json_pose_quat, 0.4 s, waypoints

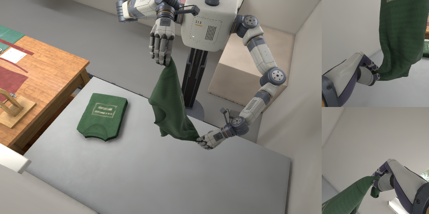R 681 -105 814, 57 10 -82, 80 15 58, 1, tips 14 36 125, 21 52 126, 3 53 127, -13 48 122, -28 49 109. L 695 117 312, -5 -48 -88, -79 55 -26, 1, tips 17 -34 124, 22 -51 126, 2 -49 127, -12 -47 122, -28 -49 109. Base. Camera 1175 -4 1299, -53 -12 -84, -27 96 4
{"right": {"position": [0.681, -0.105, 0.814], "rotation": [0.196, 0.609, 0.733, 0.231], "gripper": 0.001, "thumb": [0.014, 0.036, 0.125], "index": [0.021, 0.052, 0.126], "middle": [0.003, 0.053, 0.127], "ring": [-0.013, 0.048, 0.122], "little": [-0.028, 0.049, 0.109]}, "left": {"position": [0.695, 0.117, 0.312], "rotation": [0.131, 0.424, -0.870, 0.213], "gripper": 0.001, "thumb": [0.017, -0.034, 0.124], "index": [0.022, -0.051, 0.126], "middle": [0.002, -0.049, 0.127], "ring": [-0.012, -0.047, 0.122], "little": [-0.028, -0.049, 0.109]}, "base": [0.000, 0.000, 0.000]}

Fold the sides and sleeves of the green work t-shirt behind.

{"right": {"position": [0.682, -0.105, 0.835], "rotation": [0.195, 0.609, 0.733, 0.231], "gripper": 0.000, "thumb": [0.021, 0.079, 0.101], "index": [0.018, 0.026, 0.113], "middle": [0.005, 0.039, 0.119], "ring": [-0.013, 0.047, 0.122], "little": [-0.027, 0.049, 0.109]}, "left": {"gripper": 0.000, "thumb": [0.021, -0.076, 0.102], "index": [0.018, -0.026, 0.113], "middle": [0.006, -0.035, 0.119], "little": [-0.028, -0.050, 0.109]}}
